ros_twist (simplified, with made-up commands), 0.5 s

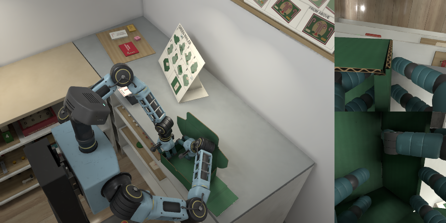R 497 15 65, -4 65 -76, -10 75 65, 53, tips 18 -30 131, 19 39 131, -19 31 131, -19 -31 131. L 420 51 27, 0 -5 -100, -12 99 -5, 7, tips 18 9 128, 19 -14 129, -19 -15 129, -19 7 130. Base. Camera -97 -772 1394, 37 57 -73, 83 -56 -2

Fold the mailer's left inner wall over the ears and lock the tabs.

right_twist: {linear: {x: -0.039, y: -0.147, z: 0.143}, angular: {x: 0.05, y: 0.01, z: -0.03}}
right_gripper: {position: 0.036}
right_thumb: {thumb_x: 0.000, thumb_y: 0.005, thumb_z: 0.000}
right_index: {index_x: 0.000, index_y: -0.026, index_z: 0.001}
right_middle: {middle_x: 0.000, middle_y: -0.002, middle_z: 0.000}
right_ring: {ring_x: 0.000, ring_y: 0.004, ring_z: 0.000}
left_twist: {linear: {x: 0.001, y: 0.041, z: 0.001}, angular: {x: 0.00, y: 0.00, z: -0.08}}
left_gripper: {position: 0.000}
left_thumb: {thumb_x: 0.000, thumb_y: 0.000, thumb_z: 0.000}
left_index: {index_x: 0.000, index_y: 0.000, index_z: 0.000}
left_middle: {middle_x: 0.000, middle_y: 0.000, middle_z: 0.000}
left_ring: {ring_x: 0.000, ring_y: 0.000, ring_z: 0.000}
cmd_vel: {linear: {x: 0.000, y: 0.000}, angular: {z: 0.000}}
